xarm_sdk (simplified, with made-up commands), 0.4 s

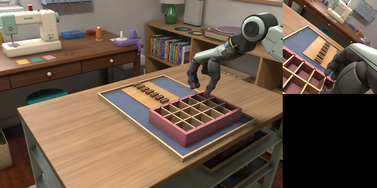R 552 -51 975, 9 0 -100, 98 -17 9, 33, tips 20 30 149, 31 82 150, 8 82 150, -13 49 77. Base. Camera 162 653 1330, 61 -65 -44, -72 -69 2
arm.set_servo_cartesian([552.4, -51.0, 975.5, 175.1, -1.1, 80.2])
arm.set_gripper_position(244)
arm.move_thumb(19.6, 30.2, 148.8)
arm.move_index(30.6, 82.3, 150.2)
arm.move_middle(7.7, 82.4, 150.0)
arm.move_ring(-13.5, 48.6, 77.1)
base.move(0.0, 0.0, 0.0)

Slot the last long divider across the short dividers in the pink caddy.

arm.set_servo_cartesian([496.2, -127.7, 1000.3, 175.4, -0.8, 80.2])
arm.set_gripper_position(268)
arm.move_thumb(19.5, 28.2, 148.7)
arm.move_index(31.0, 83.7, 150.2)
arm.move_middle(7.7, 84.0, 150.0)
arm.move_ring(-13.5, 48.3, 79.6)
base.move(-0.2, 0.0, 0.0)
